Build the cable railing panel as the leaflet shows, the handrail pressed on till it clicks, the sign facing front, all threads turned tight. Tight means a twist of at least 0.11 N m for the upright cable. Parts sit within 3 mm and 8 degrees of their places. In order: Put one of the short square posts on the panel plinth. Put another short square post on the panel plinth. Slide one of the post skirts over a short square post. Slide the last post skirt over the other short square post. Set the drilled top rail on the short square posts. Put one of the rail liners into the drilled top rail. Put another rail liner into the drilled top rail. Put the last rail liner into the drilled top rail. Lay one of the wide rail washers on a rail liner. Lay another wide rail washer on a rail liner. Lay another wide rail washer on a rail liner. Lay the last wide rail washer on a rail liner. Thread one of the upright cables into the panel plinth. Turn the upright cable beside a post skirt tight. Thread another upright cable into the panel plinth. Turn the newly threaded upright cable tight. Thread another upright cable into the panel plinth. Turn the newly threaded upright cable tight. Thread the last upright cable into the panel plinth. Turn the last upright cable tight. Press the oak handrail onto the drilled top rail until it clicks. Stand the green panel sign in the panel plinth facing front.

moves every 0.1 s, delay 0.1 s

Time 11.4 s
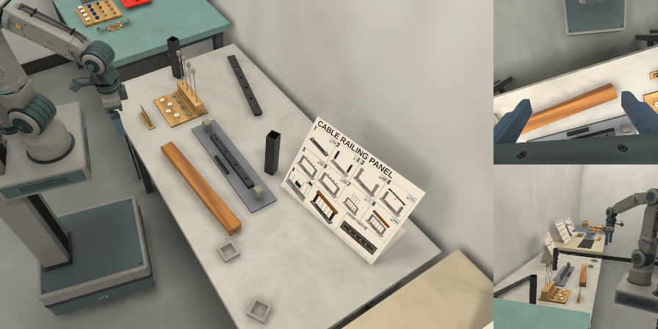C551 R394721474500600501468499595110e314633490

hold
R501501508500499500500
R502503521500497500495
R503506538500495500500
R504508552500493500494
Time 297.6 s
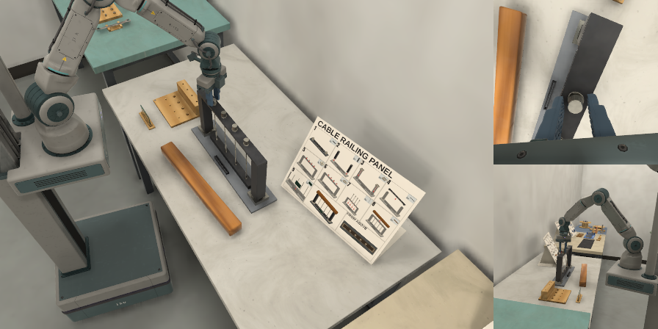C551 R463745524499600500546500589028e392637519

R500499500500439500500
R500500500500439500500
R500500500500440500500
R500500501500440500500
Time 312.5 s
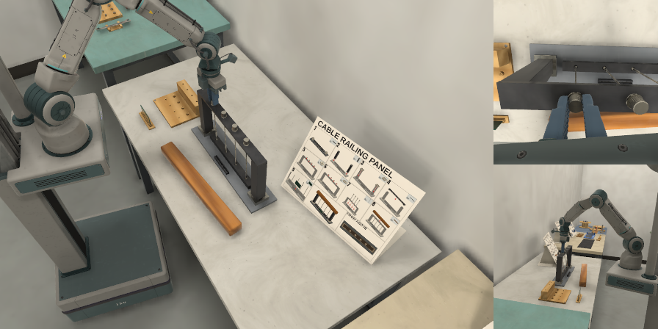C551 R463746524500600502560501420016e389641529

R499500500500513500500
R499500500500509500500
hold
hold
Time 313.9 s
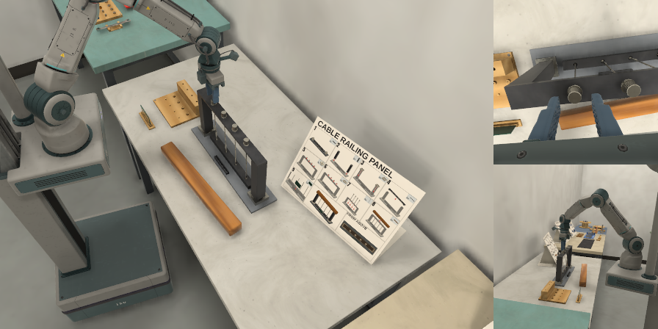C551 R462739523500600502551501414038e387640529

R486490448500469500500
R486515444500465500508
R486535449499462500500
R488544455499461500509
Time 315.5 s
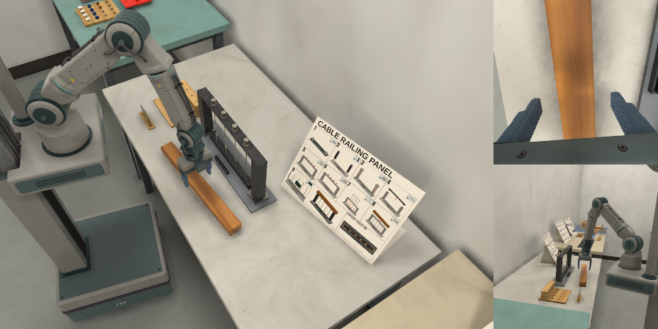C551 R449788469500600500580500561084e416650483

R500509500
R500518500500501500489
R500524500
R500523500500500500480
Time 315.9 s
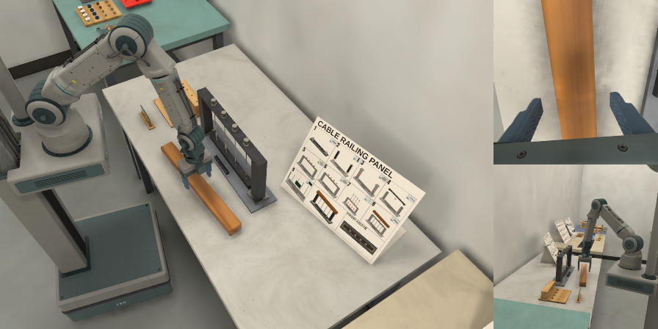C551 R449792469500600500580500560073e418652482

R499522500
R500518500
R500511500
hold
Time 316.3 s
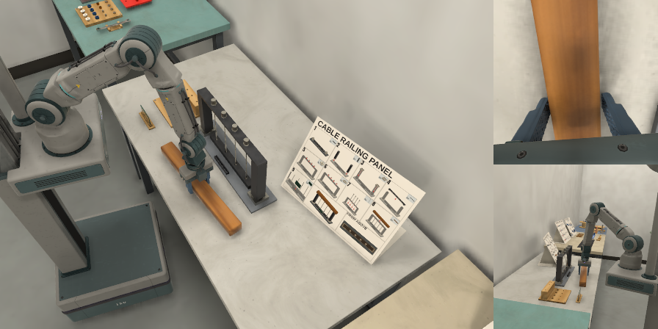C551 R449801469500600500580500560062e423659480

hold
R500500500500500500477
R500500500
hold
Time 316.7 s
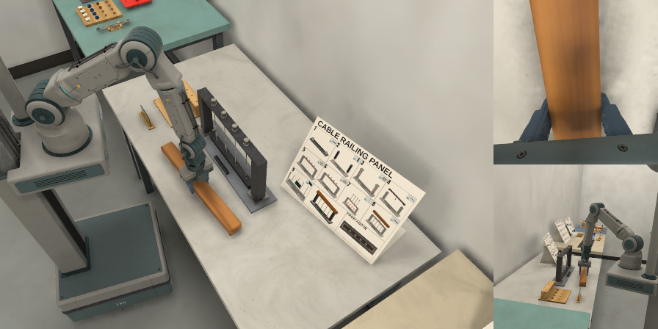C551 R449801469500600500580500560051e423660480

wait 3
R500491500
R500480500
R503465502
R505453505500501500500
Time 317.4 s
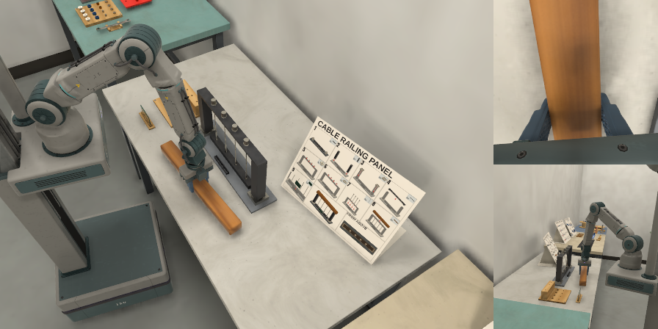C551 R449798469500600500580500560052e422657480

R509445510
R512441516500502499500
R516441520500502499500
R518441522500503500500
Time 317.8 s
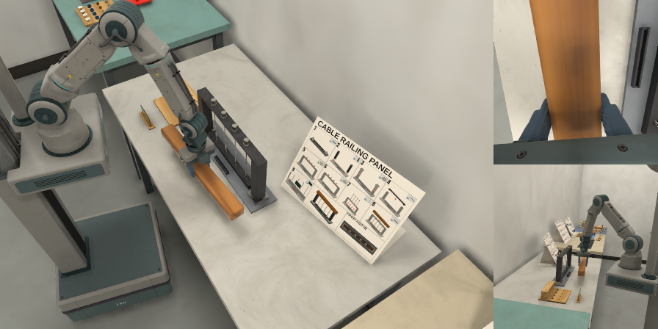C551 R452777473500600501581500559052e410644488

R519443524500503500500
R519444526499503500500
R519447527499502500500
R519451526500502500500
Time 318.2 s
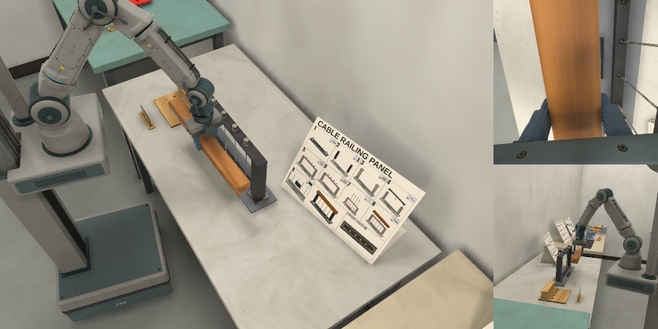C551 R460754483500600501584499555052e398634496

R516462521500502500500
R512473516
R506486509
R503494503
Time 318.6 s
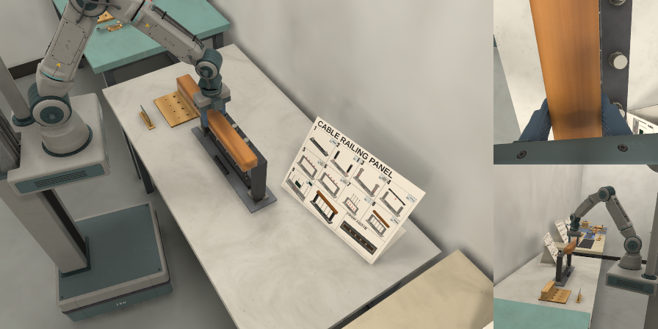C551 R466737492500600501585500552052e393632500

R500498499
hold
R501499501
R508499505
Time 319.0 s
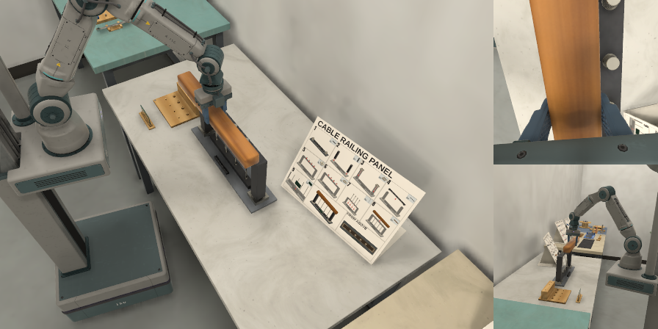C551 R467736493500600501585500553052e393632500

R516501509
R522503513
R523504514500501499500
R517507512501501497500
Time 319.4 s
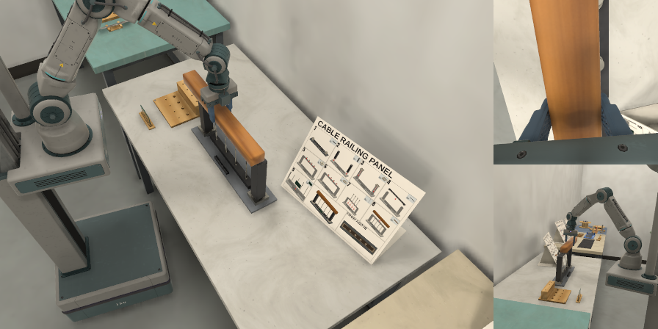C551 R472737496499600501585500553052e397635502

R509512508501500495500
R501514503501499494500
R498514501502500495500
R498509501502500497500
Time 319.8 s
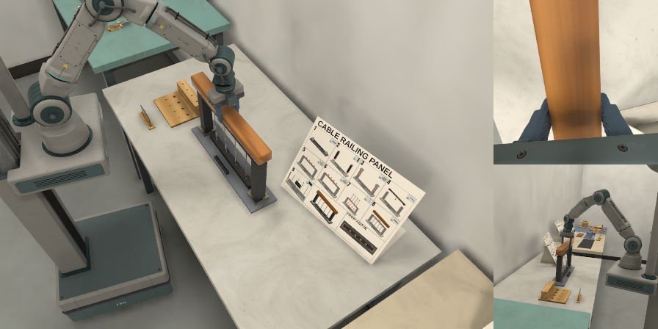C551 R477742500505600501585495552052e400638504

R499505500
R500502499
R500500498
R502499496
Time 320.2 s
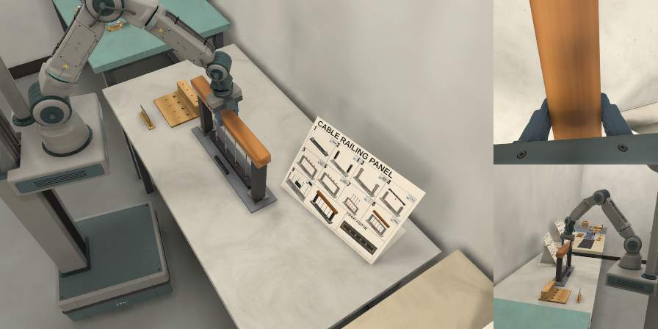C551 R477746500508600503585492552052e401638503

R503499496
R502500497500500500500
R500500498
R501500498500501500500
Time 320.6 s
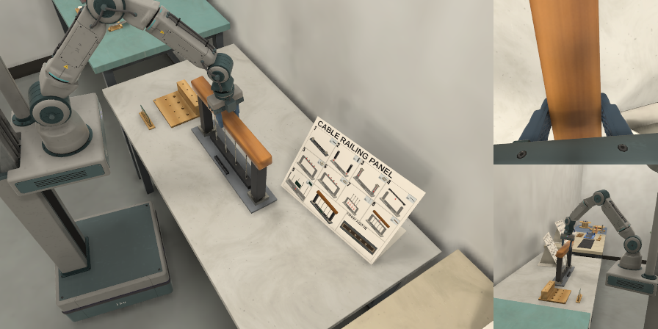C551 R478746499507600504585492552052e402638502

R502499499
R504499501
R504499501
R503500501500500500500
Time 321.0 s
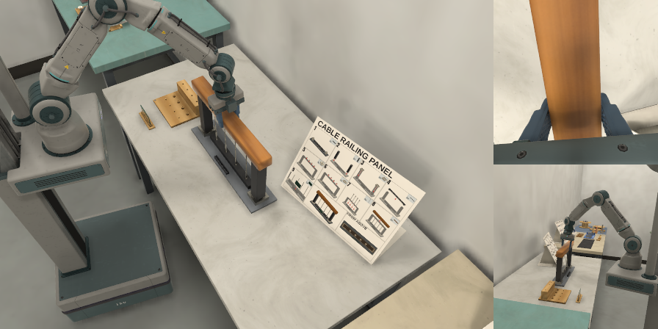C551 R478747499505600504585493552052e403639503

R503500500499500502500
R502501500498500503500
R502501500498500501500
R500501501499500500500
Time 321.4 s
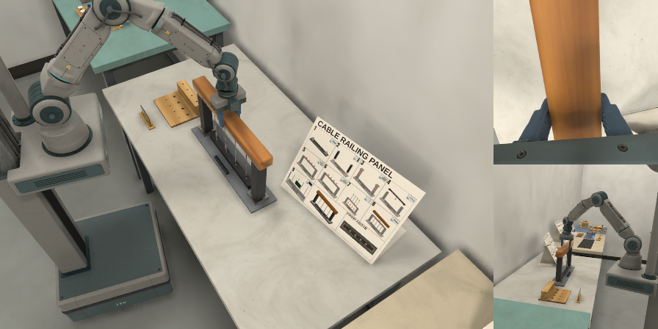C551 R478747499501600501585499552052e404641504

R498501501499500500500
hold
hold
hold
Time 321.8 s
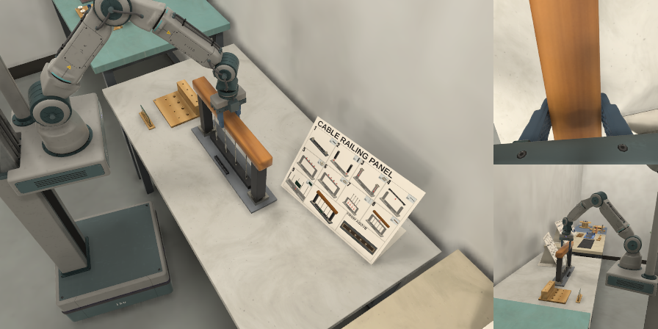C551 R478747499500600500585500552052e405642505

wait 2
R499501500
R499504500
R499506500
R499508500
R499509501
R499511501
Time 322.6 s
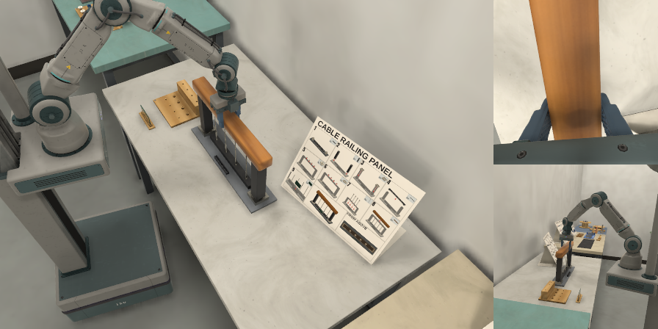C551 R478748499500600500585500552052e405642505

hold
R499511501
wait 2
R499508501
R499505501
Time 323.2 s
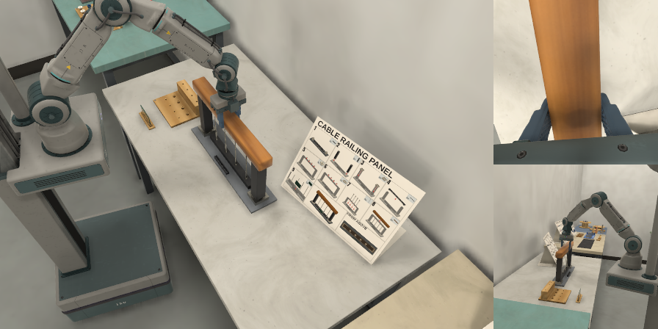C551 R478748499500600500585500552052e405642505

R499502501
R499499501
R499496501
R499493501
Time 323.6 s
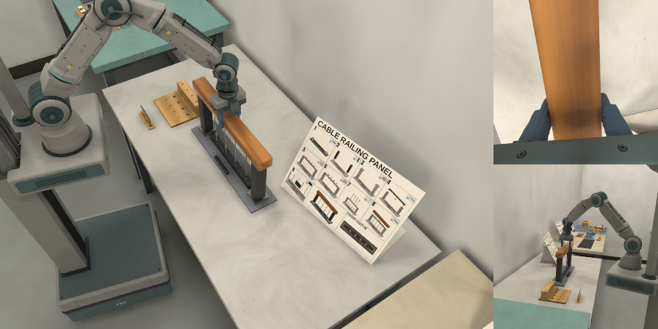C551 R478748499500600500585500552052e405642505

hold
hold
R499496501501500500516
R499498501
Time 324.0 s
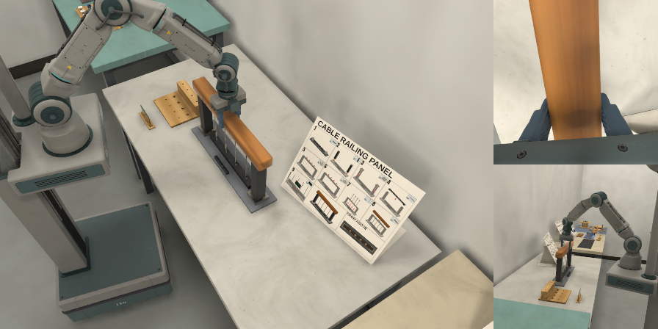C551 R478748499500600500585500552052e404642505

R499500500
hold
hold
hold
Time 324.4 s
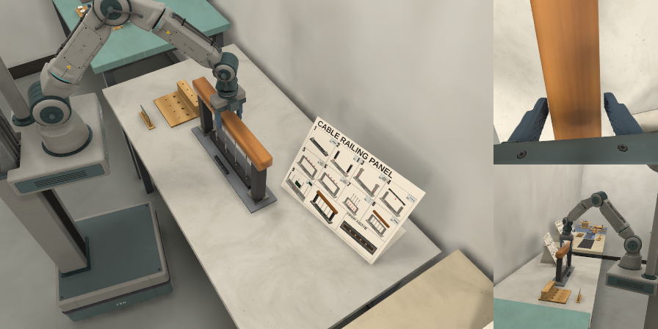C551 R478747500500600501585499552068e405642505

hold
hold
R500492500
R500482500
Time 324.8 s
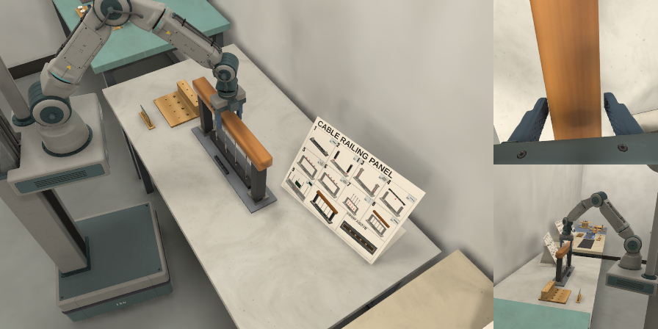C551 R478747500500600501585499552068e405642505

R500471500
R499466500
R500470499
R500478499
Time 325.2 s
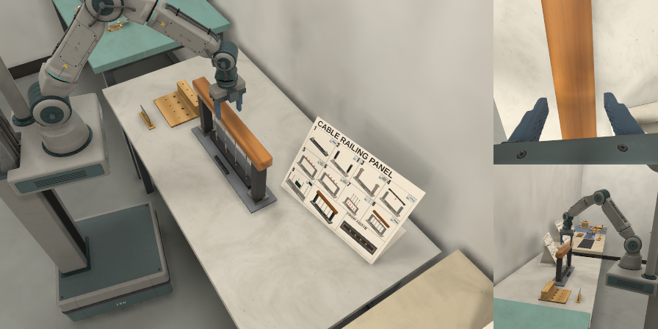C551 R478735500500600501585499552068e400638504

R500489500
hold
hold
hold
B497500503
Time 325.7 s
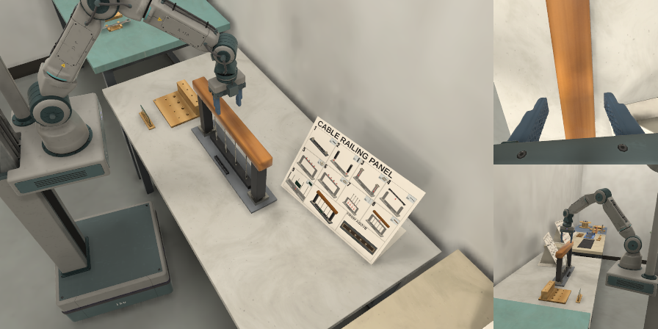C551 R478731500500600501585499552068e398636503

B488500513
B474499528
R498498500 B460498545
R497498502 B449497557
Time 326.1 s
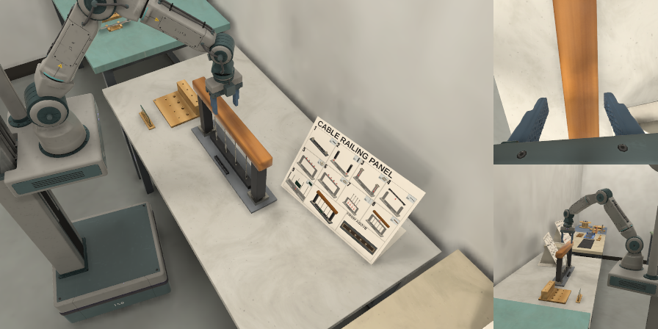C551 R473732502500600501584500554068e393636503

B442496564
B437495569
B435495570
B436495567
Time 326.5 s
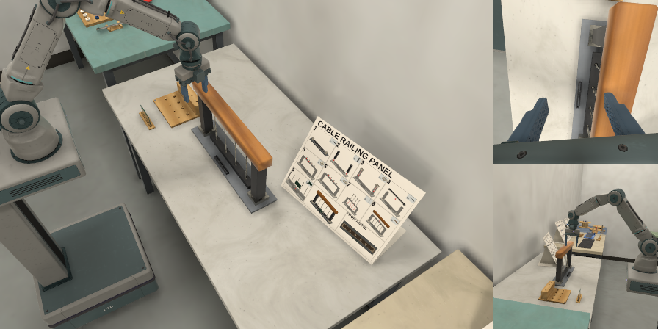C551 R445731518500600501574499568068e366636505

B441496561
B448496553
B459497540
B472498527
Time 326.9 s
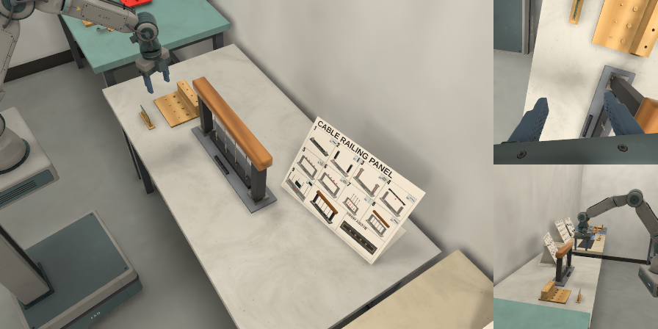C551 R412731529500600501560499580068e337636502

R502501500 B486499510
R504501499
hold
hold
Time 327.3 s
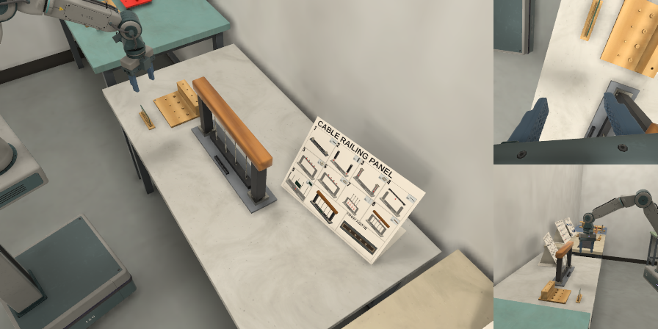C551 R403731530500600501556499583068e329636500

hold
R497509505499494498504 B500500500
R494521511498487496513
R490534518497478493500
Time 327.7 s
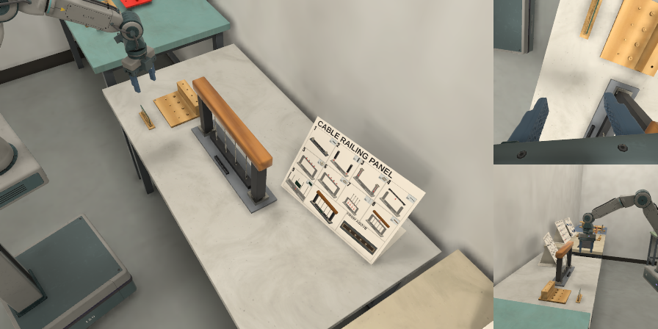C551 R403732530501600501554499584072e329636500

R487543523496472491508
R485549527497469490500
R485550529498468489509
R484550529499467489500
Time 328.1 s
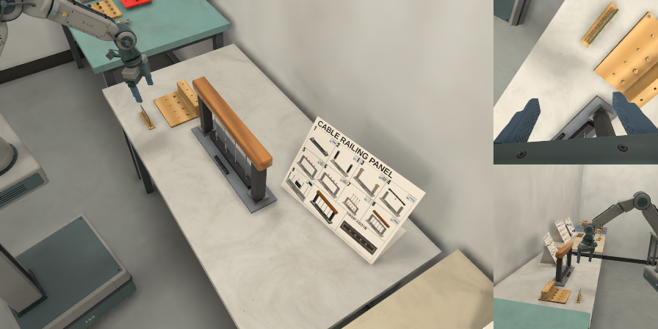C551 R398749539513599499520499598089e328640507

R484550530500467489508
R484549530502468489500
R485546528503470490504
R487536522503476492500
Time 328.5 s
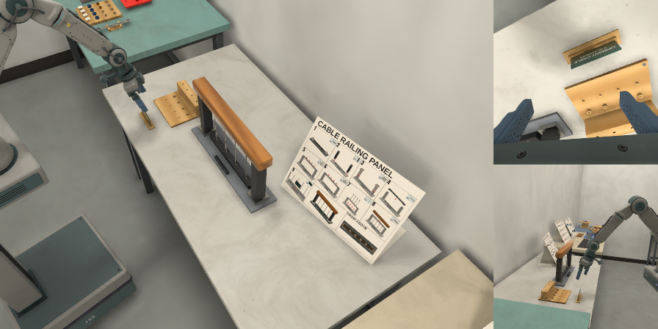C551 R392770551527596508473500596106e329647515

R491525515503484495500
R495513508502492497500
R499504503501497499500
hold
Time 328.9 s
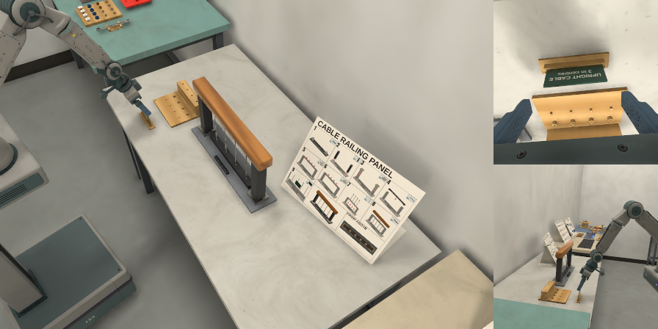C551 R388782558532593519449500586110e332653519

hold
hold
hold
R501508499
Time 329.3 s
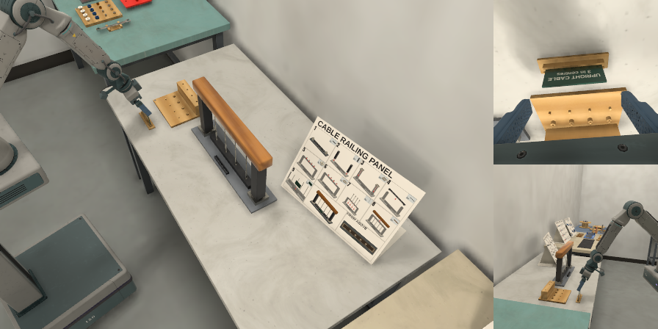C551 R388782558532593519448500586110e333653519

R501517499500500500495
R501522500
R501522500500500500494
R501520500
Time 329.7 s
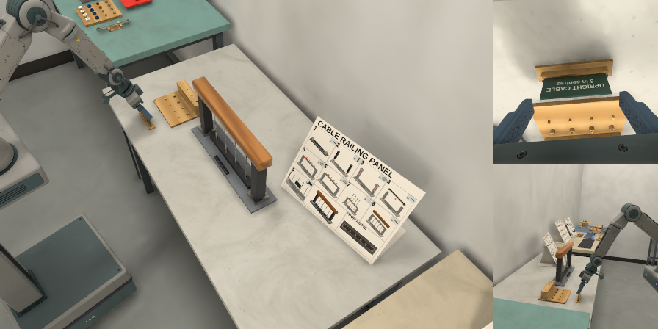C551 R388789558532593519448500586099e335657521

R500518499
R500510500
hold
hold
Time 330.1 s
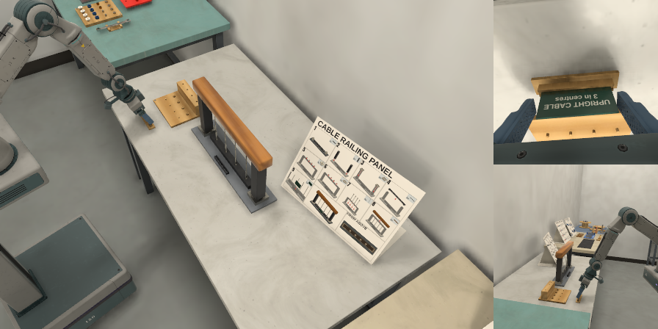C551 R388795558532593519449500586100e337663523

R500500500500500500482
hold
hold
hold
hold
R500500500500500500504
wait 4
R500490500
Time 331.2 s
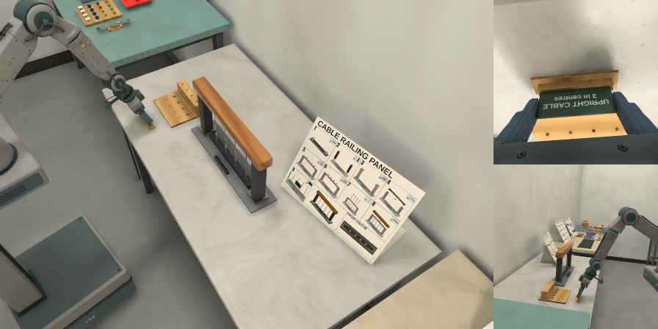C551 R388795558532593519449500586089e337663523

R501479498
R508468493
R518465486
R531469475
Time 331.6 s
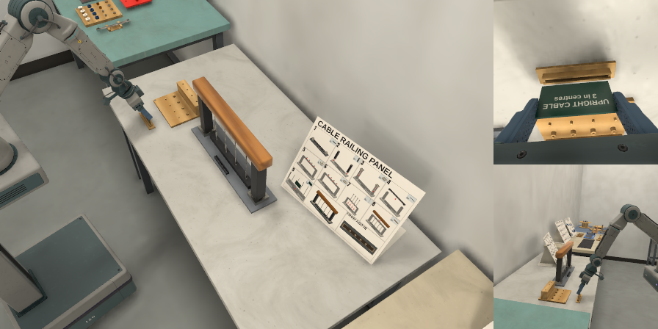C551 R389787557532593519448500586089e336657520

R542476466
R548486461500500500500
R550494459
R550500459
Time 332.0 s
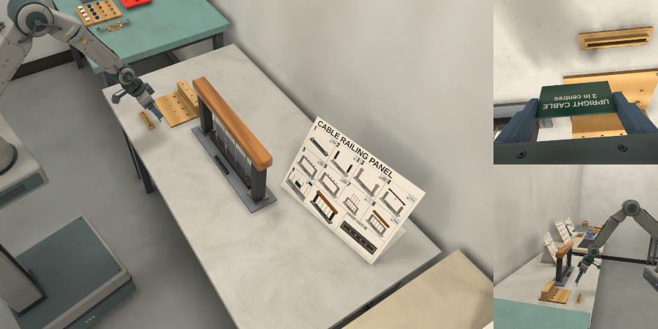C551 R405777544532593519448500586089e345651504

R551501459
R551504459
R550506459
R550508459
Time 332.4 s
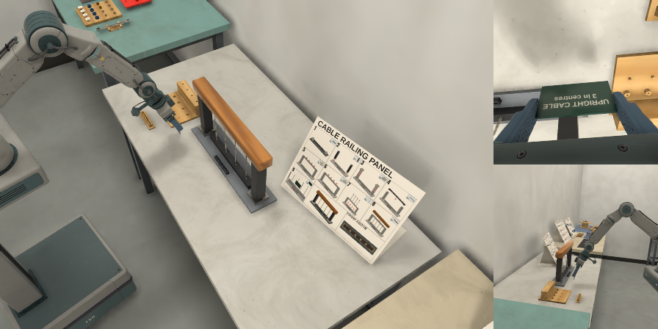C551 R426777528532593519448500586089e360656488

R550508459
R550509459
R550510460
R549511461
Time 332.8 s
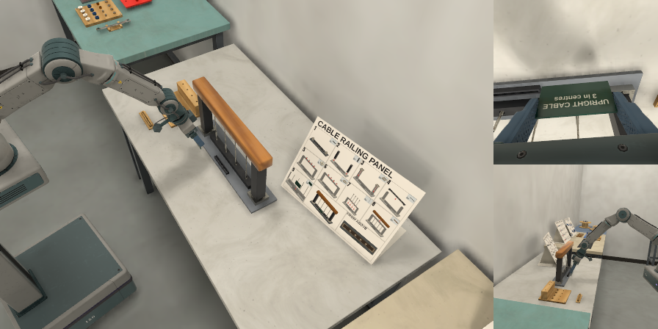C551 R448781511531593519448500585089e371667472

R546512463
R537510470
R526507479
R513503490
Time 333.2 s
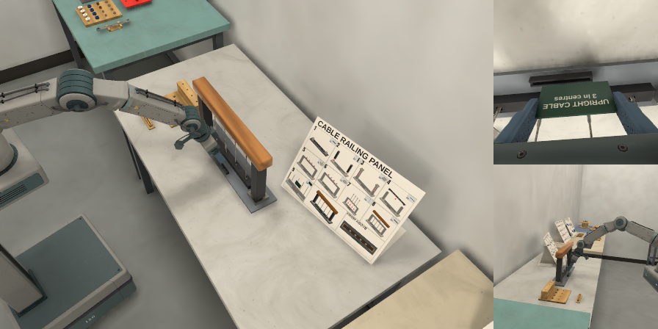C551 R467785497531593519448500585089e378683462

hold
hold
hold
R500500500
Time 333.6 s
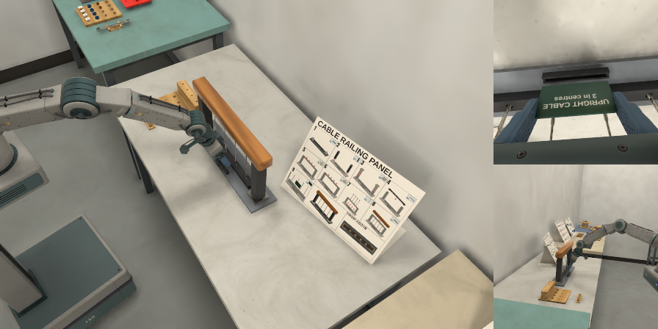C551 R470786494532593519448500585089e379687461

hold
R500501501499500500500
R501503501497500499500
R501505502496500499500
R500506502
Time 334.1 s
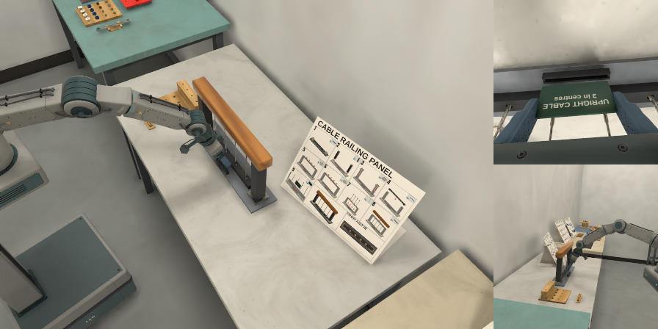C551 R470787494532593517448503585089e380687462

R500506500
R500506500
R500506500
R499504501
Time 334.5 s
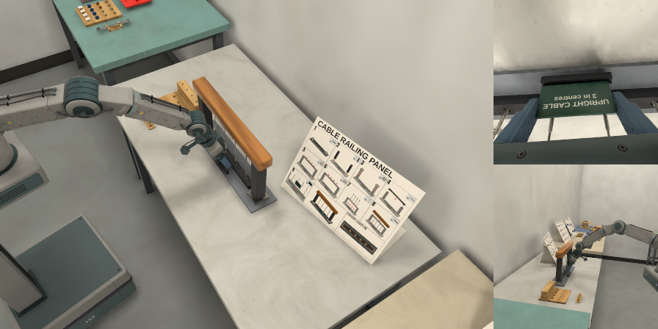C551 R470790495532593516448504585089e380689464

R499502502
R499502502
R500503500502500501500
R500504499503500502500
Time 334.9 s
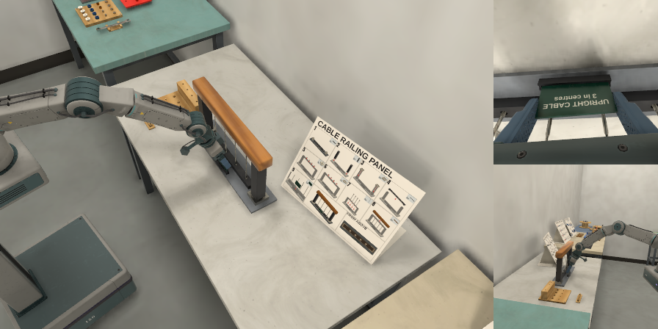C551 R470791495532593516448504585089e380690465

R500505499503500502500
R501506499
R501505499
R500504499
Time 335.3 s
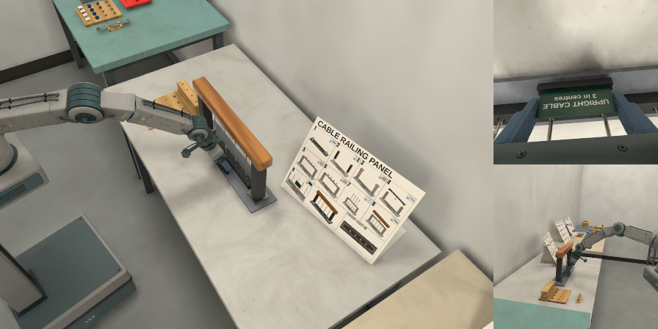C551 R470793495530593519448500585089e381693462

hold
hold
R500500500
hold
hold
